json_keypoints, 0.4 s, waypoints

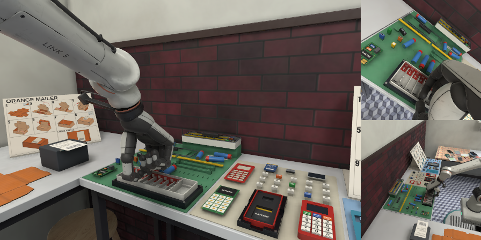R 499 119 35, -22 0 -98, 98 1 -22, 0, tips 24 53 154, 27 78 150, 9 62 105, -14 57 93, -30 56 84. Base. Camera 97 -271 309, 83 53 -20, 53 -85 -3
{"arm": {"points": [525.2, 119.2, 152.1, 489.2, 119.4, 37.2, 508.7, 119.6, 32.8], "thumb": [24.3, 53.2, 154.5], "index": [27.1, 77.6, 149.9], "middle": [9.3, 61.5, 104.7], "ring": [-13.9, 56.6, 93.4], "little": [-30.2, 55.7, 83.6]}, "base": [0.0, 0.0, 0.000]}

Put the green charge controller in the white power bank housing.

{"arm": {"points": [525.8, 119.9, 161.6, 489.7, 120.0, 46.7, 509.3, 120.1, 42.3], "thumb": [24.3, 49.4, 154.5], "index": [26.0, 81.9, 155.4], "middle": [9.2, 61.8, 104.2], "ring": [-14.0, 56.6, 92.7], "little": [-30.2, 55.7, 84.6]}, "base": [0.5, -0.5, -0.001]}
